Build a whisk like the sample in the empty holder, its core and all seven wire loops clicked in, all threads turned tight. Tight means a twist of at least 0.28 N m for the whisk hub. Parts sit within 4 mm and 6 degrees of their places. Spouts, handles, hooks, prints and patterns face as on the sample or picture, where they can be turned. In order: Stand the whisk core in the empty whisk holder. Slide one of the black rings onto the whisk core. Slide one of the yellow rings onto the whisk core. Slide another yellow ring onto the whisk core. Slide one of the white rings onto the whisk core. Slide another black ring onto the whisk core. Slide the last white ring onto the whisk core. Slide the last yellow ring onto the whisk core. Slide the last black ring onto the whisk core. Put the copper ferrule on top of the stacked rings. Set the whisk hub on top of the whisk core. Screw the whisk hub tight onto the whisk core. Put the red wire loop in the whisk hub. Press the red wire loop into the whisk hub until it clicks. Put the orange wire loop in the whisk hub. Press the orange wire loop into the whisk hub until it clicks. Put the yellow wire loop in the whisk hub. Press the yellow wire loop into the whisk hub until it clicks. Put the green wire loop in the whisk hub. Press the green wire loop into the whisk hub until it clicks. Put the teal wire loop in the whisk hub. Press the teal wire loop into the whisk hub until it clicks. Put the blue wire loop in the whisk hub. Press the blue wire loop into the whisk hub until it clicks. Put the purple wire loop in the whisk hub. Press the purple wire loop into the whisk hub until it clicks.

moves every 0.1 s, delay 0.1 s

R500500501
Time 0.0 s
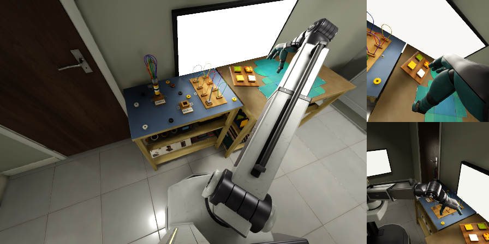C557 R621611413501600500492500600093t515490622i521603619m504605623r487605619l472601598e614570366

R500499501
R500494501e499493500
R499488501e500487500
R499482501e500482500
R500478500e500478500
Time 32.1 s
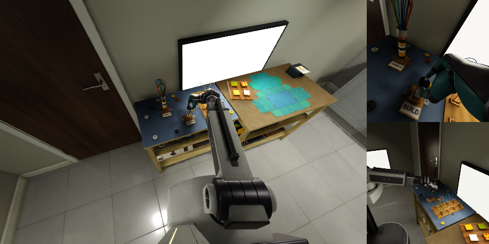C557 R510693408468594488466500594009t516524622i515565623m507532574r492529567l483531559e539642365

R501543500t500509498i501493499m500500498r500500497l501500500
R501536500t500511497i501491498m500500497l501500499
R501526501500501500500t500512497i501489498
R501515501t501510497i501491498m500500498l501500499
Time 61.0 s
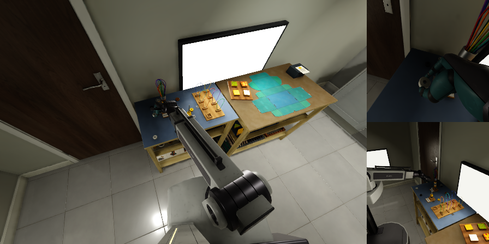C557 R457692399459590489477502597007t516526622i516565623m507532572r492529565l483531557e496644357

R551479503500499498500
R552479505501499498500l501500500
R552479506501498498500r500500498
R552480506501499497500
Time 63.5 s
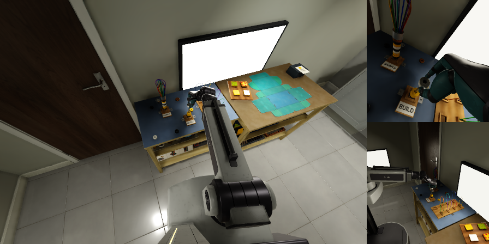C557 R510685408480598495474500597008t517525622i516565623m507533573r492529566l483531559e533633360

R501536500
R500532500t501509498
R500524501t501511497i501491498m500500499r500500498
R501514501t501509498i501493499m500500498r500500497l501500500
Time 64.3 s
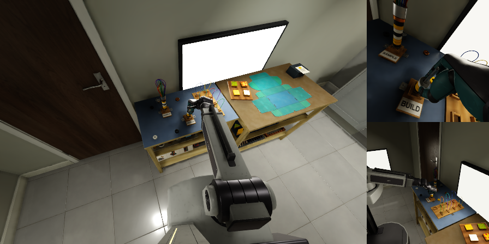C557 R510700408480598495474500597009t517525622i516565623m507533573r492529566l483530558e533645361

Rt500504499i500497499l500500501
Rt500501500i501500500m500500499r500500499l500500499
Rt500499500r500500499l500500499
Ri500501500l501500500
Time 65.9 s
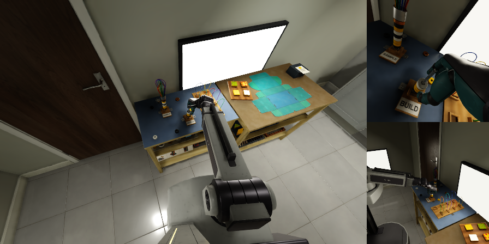C557 R512692409481598494469499595029t515514622i515581623m506535585r491532577l482532568e535639362

R512455501503483500500
R502464493501481501500
R486479482499481502500
R471497471497483503500
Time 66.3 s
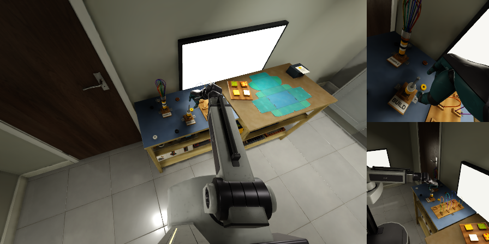C557 R513677407482598493447497585030t515514622i515581623m506536587r491532579l482532570e540627364

R464513465495486504500
R464526464495488504500
R468536467495488504500
R473544470495488504500
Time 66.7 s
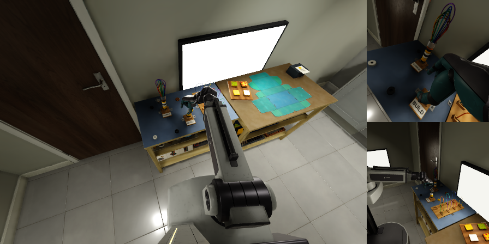C557 R498684391480597483431499572030t515514622i515581623m506536587r491532579l482532570e532636358

R478549473495489503500
R483551477496491502500
R489546484497493502500
R494535491498495501500
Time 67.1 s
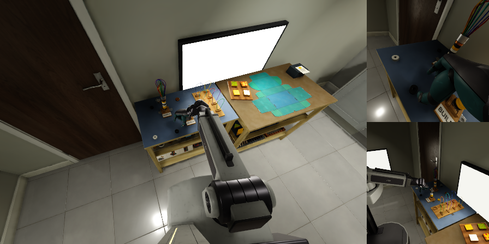C557 R489705380480594474420500561030t515514622i515581623m506536587r491532579l482532570e527653356

R498521496
R500508498499499500500
hold
R501500501
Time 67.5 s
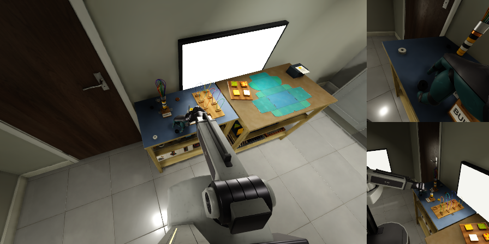C557 R488713378480594472418500558030t515514622i515581623m506536587r491532579l482532570e526658356

hold
hold
R500506501t500501500i500502500
R500513501t500505500i500498500
R500514500t500508500i500494500
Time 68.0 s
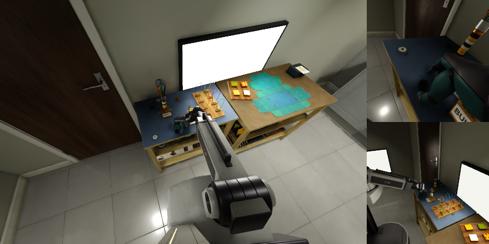C557 R488716378480594472418500557029t515515622i515582623m506536587r491532579l482532570e526660357

R500510501t500510500i500491500
R501506501i500491500
Ri500492500
Rt500504500i500492500
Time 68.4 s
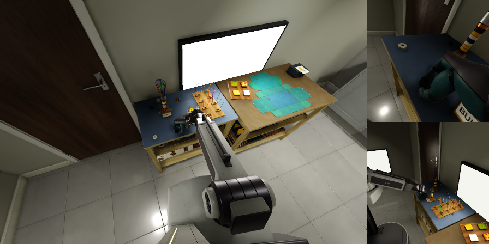C557 R488719378480594472418500558014t515524622i515571623m506536587r491532579l482532570e526663357

Ri501492499
Rt500502500i500497500
Rt500506498i500494499m500500499r500499498
Rt501511496i501490498m500498496r500499496l501499496
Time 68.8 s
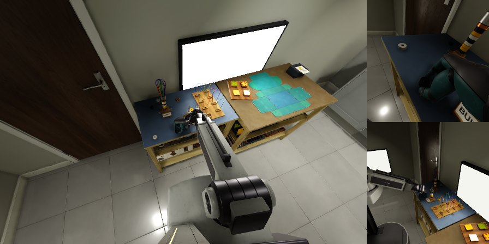C557 R488719378480594472418500558010t515526622i515567623m506536586r491531578l482532570e526663357

Rt500507498i501493499m500498496
R500499501m500498496r500499496l502499496
R501491502500501500500m500498496r500499496l501499496
R502481505500503500500m500499496r500499496l501499496
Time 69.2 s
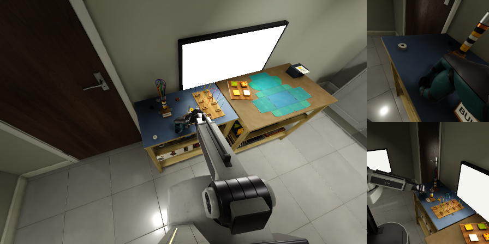C557 R488716378480594472419500558009t515526622i515567623m506534581r492530573l483531564e526661357

R503470512501507500500t501507498m501499496r500499496
R504461519501511500500m501499496r500499496l501500498
R506456524500514499500i501492499m500499496r500499496l500501498
R506455528500515499500t501509498i501491499m500499496r500499496
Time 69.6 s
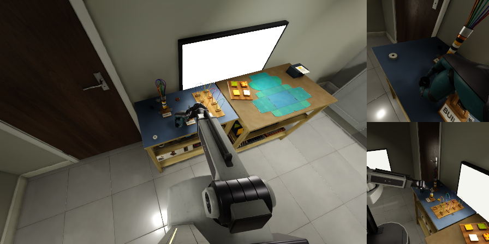C557 R489701386477594476428501570008t515526622i515567623m507533576r492529570l483531561e527648357

R506455529500516500500t501510497i501489498m500499496r500499496l500500498
R507457529500517500500t502512497i502488498m500500496r500500496l501500498
R515461528501519500500t502514496i502487497l501500498
R525467526501519501500t502516495i502486497m500500497r500500497
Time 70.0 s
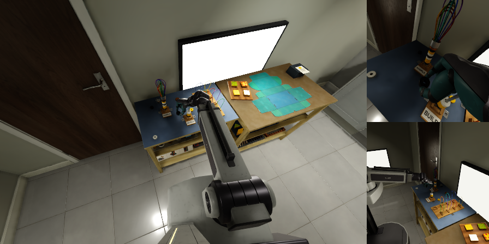C557 R493682398472595483449501586008t516526622i515565623m507533572r492529566l483531558e528632360

R534477522500518501500r500500497
R537486519500517501500
R531496514500513501500t501515496i502485497
R521503509500508501500
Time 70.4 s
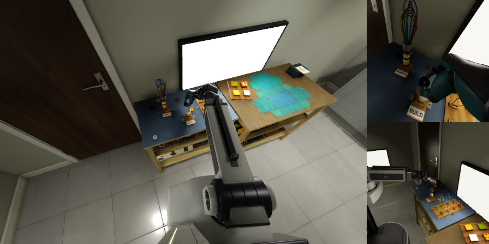C557 R507675406467594490471500596007t516527622i515566623m507532570r492528565l483531557e536627361

R510505504500504500500t501512497i502487498
Rt501508498i501494499
Ri500496499m500500501r500501499l500500501
R501500501m500500502l500500502
